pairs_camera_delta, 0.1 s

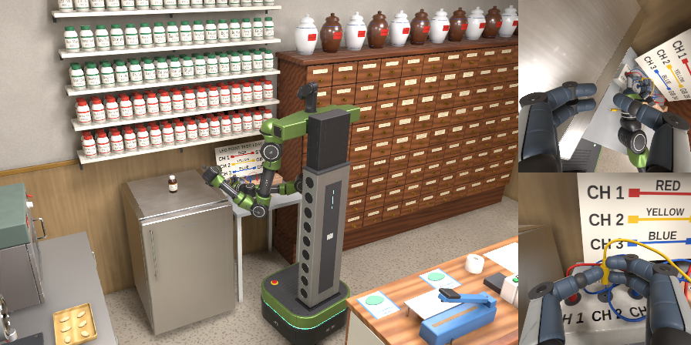R -202 49 3025, -36 -38 85, 93 -23 29, 3, tips 0 -10 127, 12 10 130, -12 11 131. L -285 46 2735, -20 39 90, 51 -74 43, 21, tips 0 20 130, 12 -18 130, -12 -18 131. Base. Camera 1385, 0 -91 -41

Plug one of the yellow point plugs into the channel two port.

R: position x=+2 y=+2 z=-1 rotation rx=+2.4 ry=-0.6 rz=+1.3 grip=-3 thumb thumb_x=+0 thumb_y=+12 thumb_z=-8 index index_x=+0 index_y=-10 index_z=-6 middle middle_x=+0 middle_y=-12 middle_z=-7 | L: position x=+0 y=+0 z=+0 grip=-1 thumb thumb_x=+0 thumb_y=+0 thumb_z=+0 index index_x=+0 index_y=-1 index_z=+0 middle middle_x=+0 middle_y=+0 middle_z=+0 | base forward=+0 left=+0 turn_left=+0.0
